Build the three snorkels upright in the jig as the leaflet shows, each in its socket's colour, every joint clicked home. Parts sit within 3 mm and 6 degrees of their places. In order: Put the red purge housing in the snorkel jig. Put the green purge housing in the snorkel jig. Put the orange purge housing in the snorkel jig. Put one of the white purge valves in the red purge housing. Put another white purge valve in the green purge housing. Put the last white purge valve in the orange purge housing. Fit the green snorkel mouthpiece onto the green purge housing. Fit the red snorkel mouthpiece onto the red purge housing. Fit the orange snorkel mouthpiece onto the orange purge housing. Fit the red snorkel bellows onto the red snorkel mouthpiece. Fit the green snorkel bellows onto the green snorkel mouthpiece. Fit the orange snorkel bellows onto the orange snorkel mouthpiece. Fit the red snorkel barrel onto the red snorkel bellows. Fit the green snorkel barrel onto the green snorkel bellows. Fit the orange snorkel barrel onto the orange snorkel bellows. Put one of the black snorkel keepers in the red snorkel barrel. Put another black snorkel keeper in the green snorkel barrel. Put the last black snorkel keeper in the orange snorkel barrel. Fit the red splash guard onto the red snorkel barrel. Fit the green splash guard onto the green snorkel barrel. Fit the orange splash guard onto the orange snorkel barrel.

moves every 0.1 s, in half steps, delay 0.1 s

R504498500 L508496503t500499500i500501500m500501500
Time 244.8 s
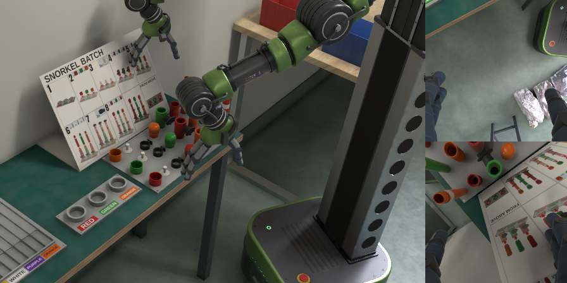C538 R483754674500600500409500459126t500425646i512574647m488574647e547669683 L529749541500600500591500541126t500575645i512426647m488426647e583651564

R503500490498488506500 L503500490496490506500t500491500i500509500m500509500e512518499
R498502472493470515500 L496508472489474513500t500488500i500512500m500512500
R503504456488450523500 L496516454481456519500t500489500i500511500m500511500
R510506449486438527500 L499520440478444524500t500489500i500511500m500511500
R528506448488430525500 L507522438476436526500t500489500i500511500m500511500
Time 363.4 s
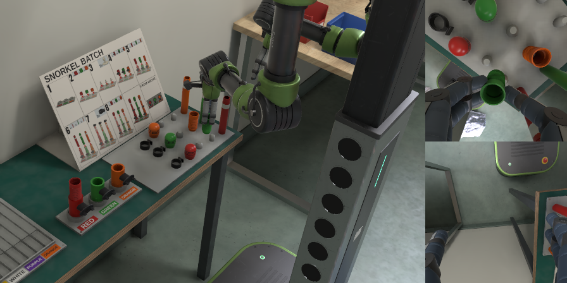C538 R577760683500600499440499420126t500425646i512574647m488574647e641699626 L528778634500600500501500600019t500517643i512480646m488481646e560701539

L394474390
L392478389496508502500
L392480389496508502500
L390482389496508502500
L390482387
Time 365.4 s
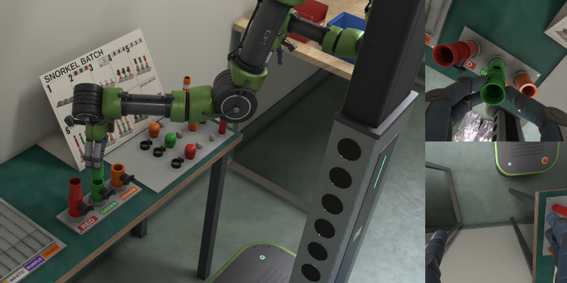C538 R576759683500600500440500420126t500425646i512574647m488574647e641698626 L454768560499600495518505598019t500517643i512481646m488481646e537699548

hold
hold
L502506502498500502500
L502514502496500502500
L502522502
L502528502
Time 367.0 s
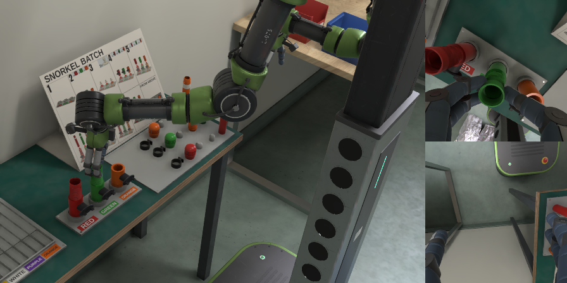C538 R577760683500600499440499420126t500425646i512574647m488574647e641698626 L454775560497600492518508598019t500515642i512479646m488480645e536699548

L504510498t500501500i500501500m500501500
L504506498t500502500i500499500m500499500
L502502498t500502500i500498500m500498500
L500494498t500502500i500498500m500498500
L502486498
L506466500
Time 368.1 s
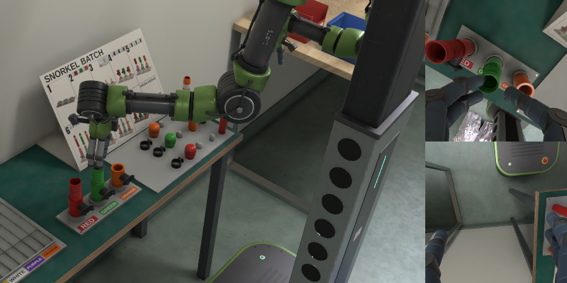C538 R576759683500600500440500420126t500425646i512574647m488574647e641698626 L456769562498600493518508598027t500520642i512476646m488476646e541700549

L587506621504492500500t500505502m500498500
L589512623504492500500t500505502i500499500
L589516623504492500500t500504502
L589516623504494500500
L589518623504494498500m500499501
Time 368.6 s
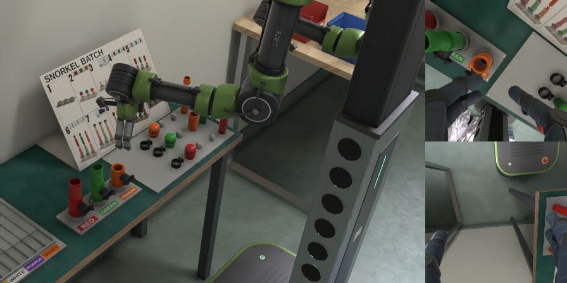C538 R576759683500600500440500420126t500425646i512574647m488574647e641698626 L471768584499600494513506599033t500525644i512475646m488474646e553701549

L589518623506494498500
L589518623506492500500
L591520623506492500500
L591520623504492500500i500499500
L589518625504494498500
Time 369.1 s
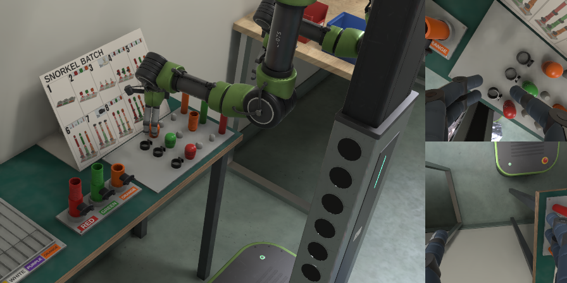C538 R576760683500600500440500420126t500425646i512574647m488574647e641699626 L489772610499600496508504600036t500527645i512474646m488473647e558701547

L587518625504494498500
L587518625506494498500
L587518623506492500500
L585518619
L578516608504494500500
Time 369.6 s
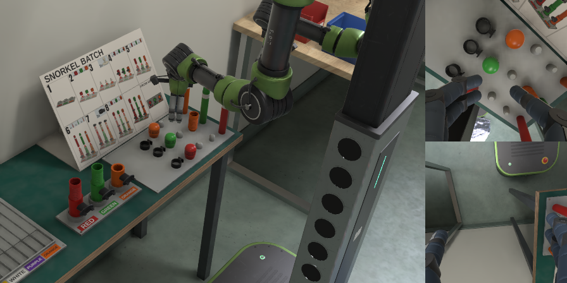C538 R576760683500600500440500420126t500425646i512574647m488574647e641699626 L505776634500600497504503600037t500527645i512473646m488473647e555701550

L567516593
L549522566504496498500
L533528541
L517524519
hold
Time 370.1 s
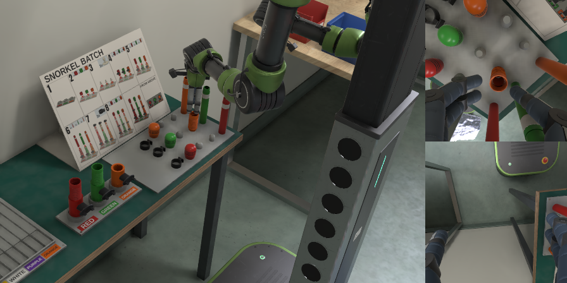C538 R576760683500600499440500420126t500425646i512574647m488574647e641699626 L516779650500600499501501600037t500527645i512473646m488473647e552701558

hold
hold
hold
L500518498
L502534496
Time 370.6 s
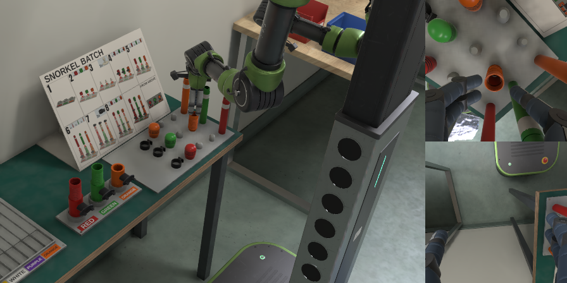C538 R577760683500600499440500420126t500425646i512574647m488574647e641698626 L518782652500600500500500600037t500527645i512473646m488473647e551701559

L502546496
L500544498
L500532498
hold
hold
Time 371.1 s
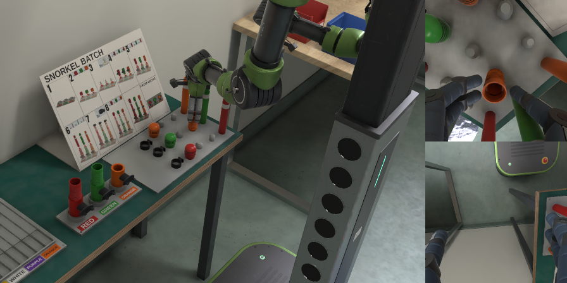C538 R576760683500600499440500420126t500425646i512574647m488574647e641699626 L518789651500600500500500600037t500527645i512473646m488473647e550700561

hold
hold
L502498498t500496500i500504500m500505500
L502496498t500489500i500511500m500511500
Lt500489497i500508499m500509498
L500490498t500498500i500502500m500503499
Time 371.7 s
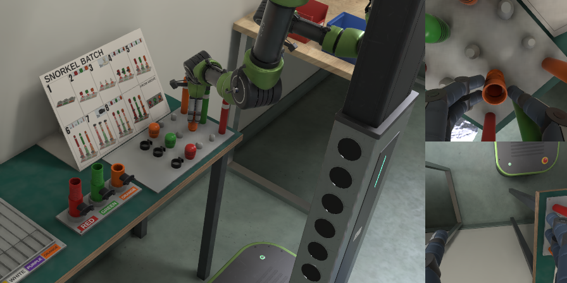C538 R577760683500600499440500420126t500425646i512574647m488574647e641698626 L518789651500600500500500600029t500523646i512477646m488477647e550700561

L500472498t500490496i500508498m500509497
L498450496t500474488i500521492m500522492
L486434475t500460475i500533484m500533484
L468430449500502500500t500460473i500534482m500535482
L448438422498506502500t500462475
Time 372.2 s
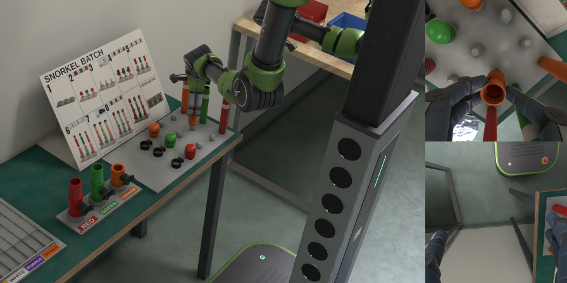C538 R576760683500600499440499420126t500425646i512574647m488574647e641698626 L517782650500600500500500600019t500517643i512480646m488481646e551701559

L433452401498508502500
L426464388496508502500
L423472382496508500500t500463477
L421474380496508500500
L421478378496508500500
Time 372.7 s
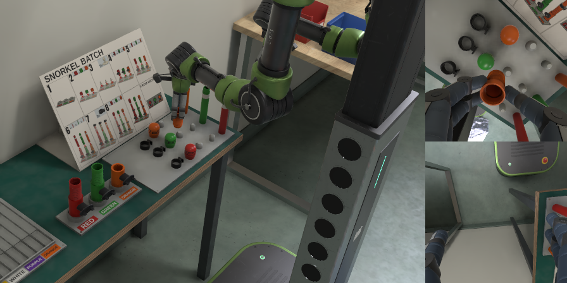C538 R576760683500600499440500420126t500425646i512574647m488574647e641699626 L504774631500600499505501600019t500517643i512480646m488481646e556701549

L421478380496508500500
L421478378496508502500
L419478379496508502500
L419478379496508502500
L419478379496508502500
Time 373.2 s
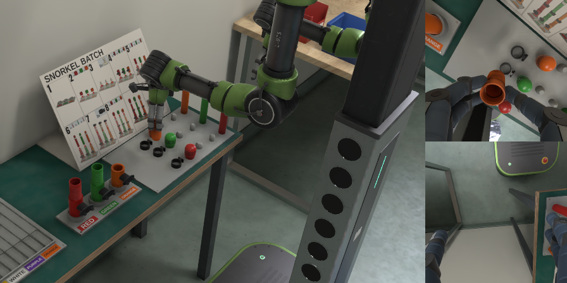C538 R576760683500600499440500420126t500425646i512574647m488574647e641699626 L488770608500600497510503599019t500517643i512480646m488481646e559701547

L419478379496508502500
L421480382496508500500
L425482384496508500500t500464477i500535481m500536481
L430484394
L441488409496506502500
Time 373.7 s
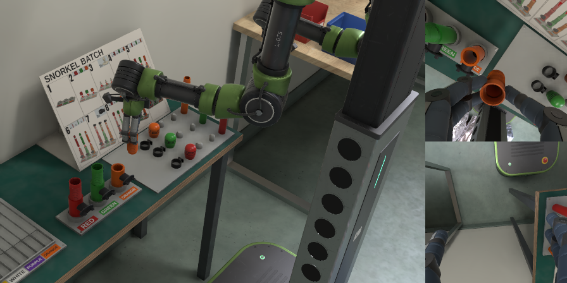C538 R576760683500600499440500420126t500425646i512574647m488574647e641699626 L473766586499600496515504599019t500517643i512480646m488481646e555701549

L457504434
L475516460
L490518479
hold
hold
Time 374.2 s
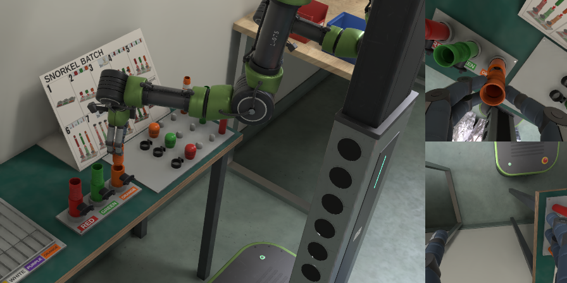C538 R576760683500600500440500420126t500425646i512574647m488574647e641698626 L466768576499600494518506598019t500517643i512480646m488481646e549701550

hold
L502500500
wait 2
L502506502498500502500
L502512502496500502500
L504522502t500464478
L504530500
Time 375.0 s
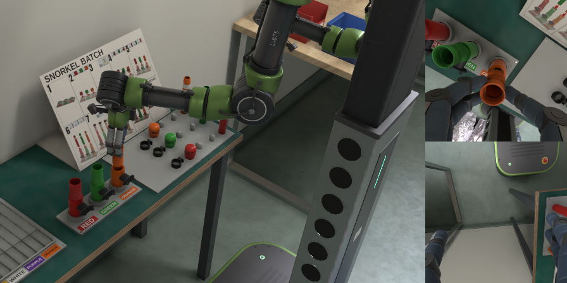C538 R576760683500600500440500420126t500425646i512574647m488574647e641699626 L466769576498600493518507598019t500517643i512480646m488481646e549701550

L502534500498500502500
L502536500
L502536500
L502534498
L504534498t500463475i500533483m500535482
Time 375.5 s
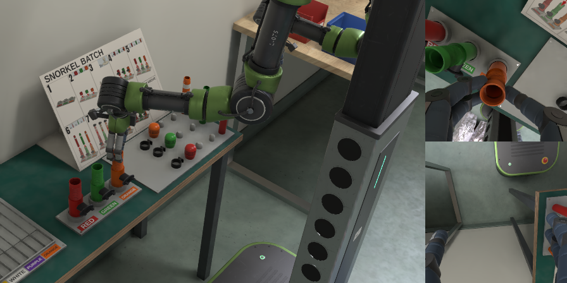C538 R576759683500600500440500420126t500425646i512574647m488574647e641698626 L466774576497600492517509598019t500517643i512480646m488481646e548701550

hold
hold
hold
Lt500466478
L504526496
